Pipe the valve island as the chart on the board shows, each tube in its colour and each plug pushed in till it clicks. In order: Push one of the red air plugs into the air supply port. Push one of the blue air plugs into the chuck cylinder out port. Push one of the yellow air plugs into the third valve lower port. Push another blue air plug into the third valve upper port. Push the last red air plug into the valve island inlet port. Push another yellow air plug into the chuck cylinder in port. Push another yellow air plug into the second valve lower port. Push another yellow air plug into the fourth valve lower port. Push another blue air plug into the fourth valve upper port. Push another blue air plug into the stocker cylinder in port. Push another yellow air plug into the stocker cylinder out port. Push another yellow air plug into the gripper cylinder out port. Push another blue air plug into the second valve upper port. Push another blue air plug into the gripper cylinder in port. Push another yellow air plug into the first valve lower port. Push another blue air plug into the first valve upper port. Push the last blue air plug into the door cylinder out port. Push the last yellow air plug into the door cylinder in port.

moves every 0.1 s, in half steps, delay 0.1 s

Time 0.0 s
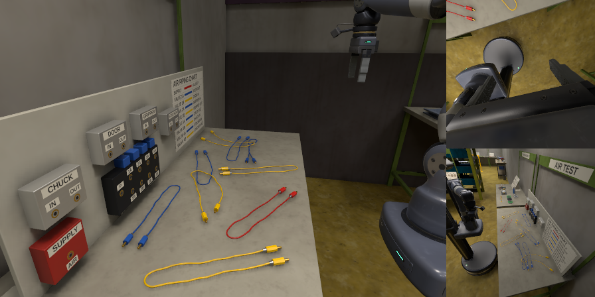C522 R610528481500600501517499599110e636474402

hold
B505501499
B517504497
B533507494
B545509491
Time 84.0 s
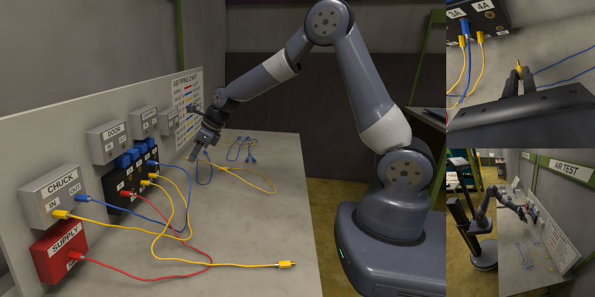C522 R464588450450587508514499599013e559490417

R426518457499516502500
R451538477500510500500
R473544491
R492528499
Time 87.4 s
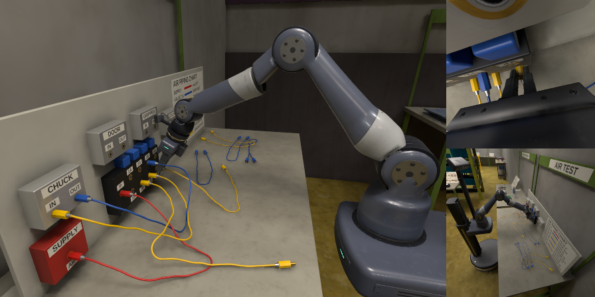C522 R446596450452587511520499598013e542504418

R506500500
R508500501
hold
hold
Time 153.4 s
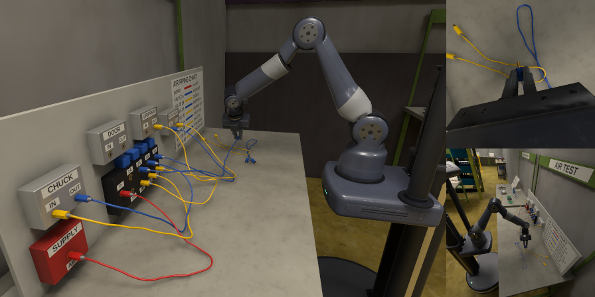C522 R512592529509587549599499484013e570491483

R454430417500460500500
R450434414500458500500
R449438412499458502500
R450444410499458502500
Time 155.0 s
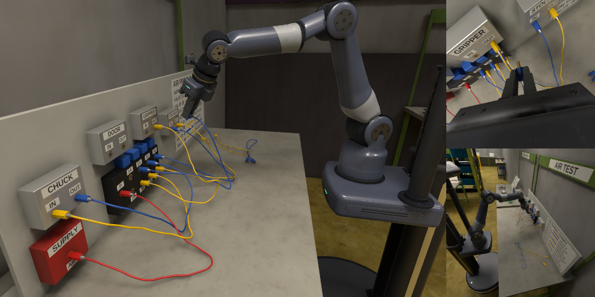C522 R467551450455586522543499590013e574487456

R444524420497462501500
R443548443497470501500
R448548472499482502500
R458536494500492500500
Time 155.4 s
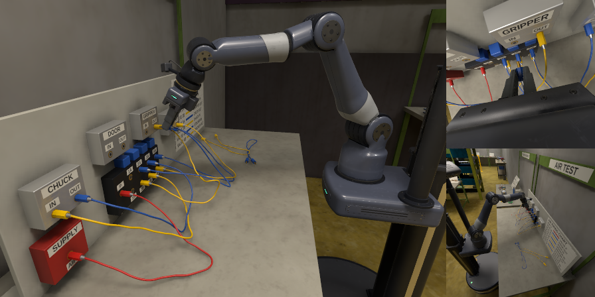C522 R455559436451586511521499598013e564495452

R478518503
R494506504
hold
hold
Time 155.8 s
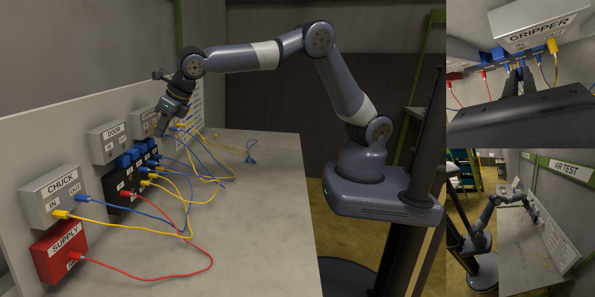C522 R452561436451587511520499598013e561498451

hold
hold
R503496503
hold
R503496503
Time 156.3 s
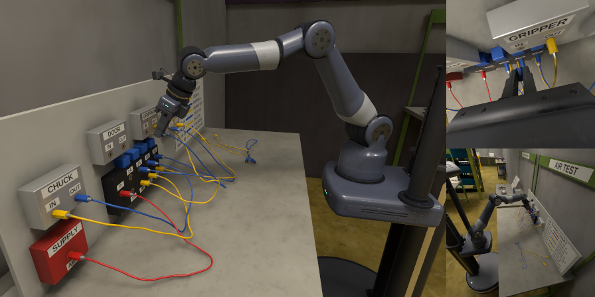C522 R452561437451587511520499598013e561498451

hold
R503498503
hold
R500498506
R493496515
R489498520
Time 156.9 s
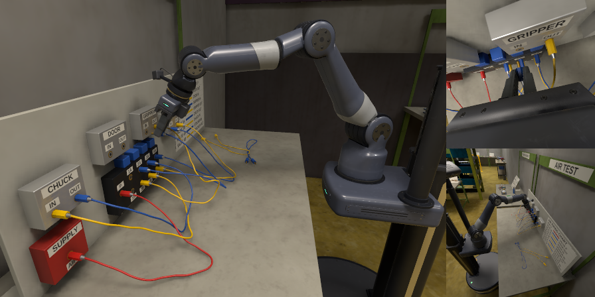C522 R451561438451587511520499598013e561498452

R490498518
R490498511
R489498507
R488498504
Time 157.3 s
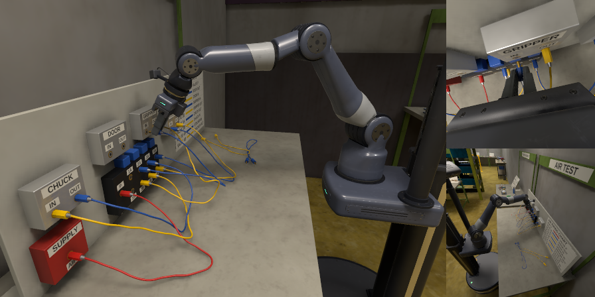C522 R448561440451587511520499598013e558500453

R488496504499500502500
R490498505
hold
hold
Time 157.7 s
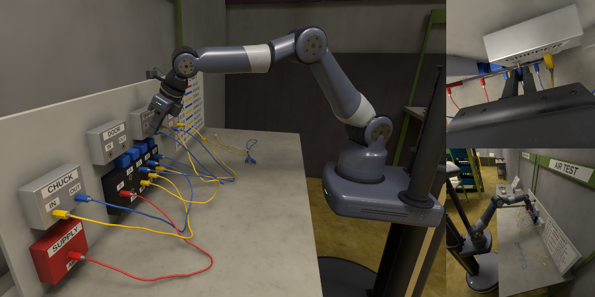C522 R446561441451586510520500598013e557501453

hold
R494498504
R487498506
R483498507
R483498507
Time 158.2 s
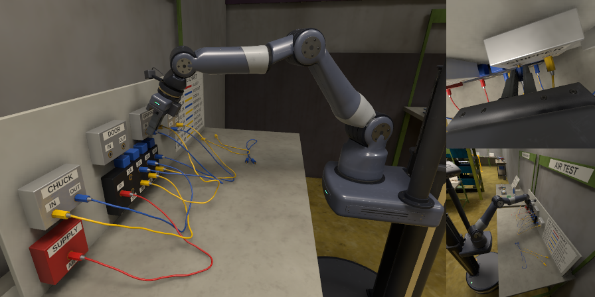C522 R445561441452587510520499598013e555503453

hold
hold
R501498503
R510498501
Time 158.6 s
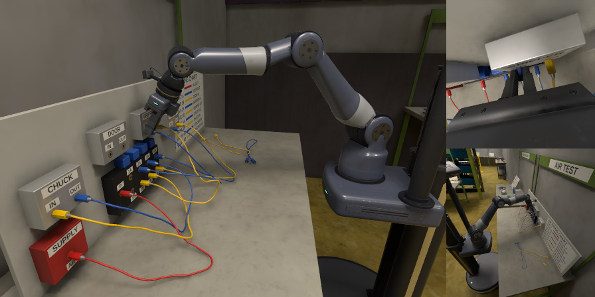C522 R444561441451587510520499598013e554504453

hold
hold
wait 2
R508498503501500498514
R505498504501500498513
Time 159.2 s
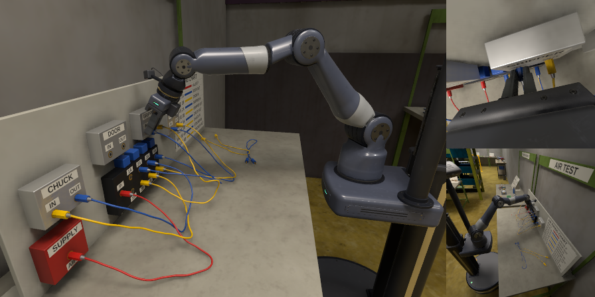C522 R444561441450586511520500598016e555502453

R503496503
R502494501499500497505
R512476502499498496500
R525456506499494491500
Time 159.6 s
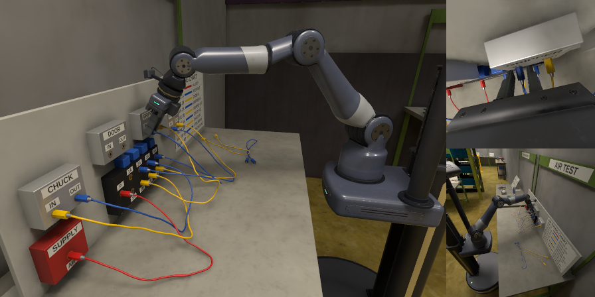C522 R444560441451587510520499598030e556503453

R546442521497480472500
R565446540495464452500
R582474559498446455500
R593508571501436466500
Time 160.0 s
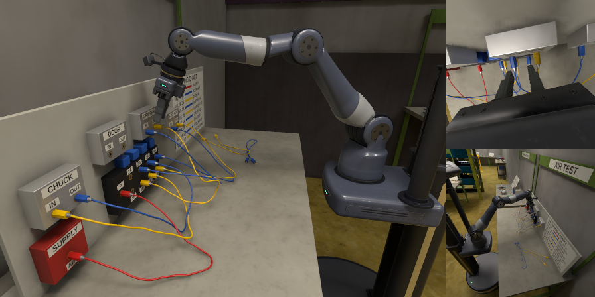C522 R457550449475597500494499600030e555502459

R599530575502434480500
R598542574502434488500
R596548572502434494500
R593550571501436498500
